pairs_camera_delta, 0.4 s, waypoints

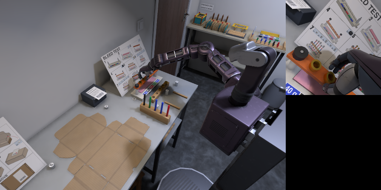R 6 -113 1190, -3 72 70, -83 -41 38, 31, tips 13 17 104, 20 61 105, 6 62 106, -8 34 55, -18 33 50. Base. Camera 843, 3 -73 -69

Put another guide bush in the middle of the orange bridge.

position x=+8 y=-14 z=-16 grip=+1 thumb thumb_x=+0 thumb_y=+0 thumb_z=+0 index index_x=+0 index_y=+1 index_z=+0 middle middle_x=+0 middle_y=+0 middle_z=+0 ring ring_x=+0 ring_y=+0 ring_z=+0 little little_x=+0 little_y=+0 little_z=+0 | base forward=+0 left=+0 turn_left=+0.0
